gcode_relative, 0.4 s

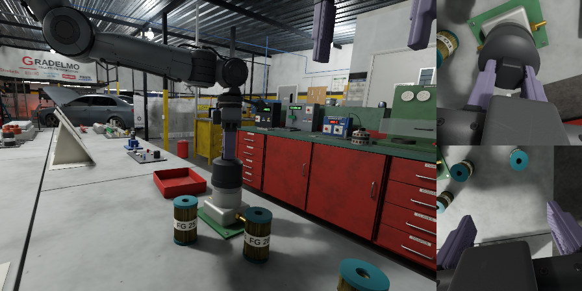R 471 -316 401, 0 0 -100, 0 -100 0, 94. L 526 8 195, 0 0 -100, 53 85 0, 35. Base. Camera 164 -444 323, 58 80 -18, 81 -58 3

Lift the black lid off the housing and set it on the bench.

T1 G91 G1 X-3.8 Y7.6 Z-7.1 A0.0 B-0.7 C1.0 S94.0
T2 G91 G1 X0.3 Y0.0 Z7.3 A0.2 B-0.2 C-1.7 S25.2
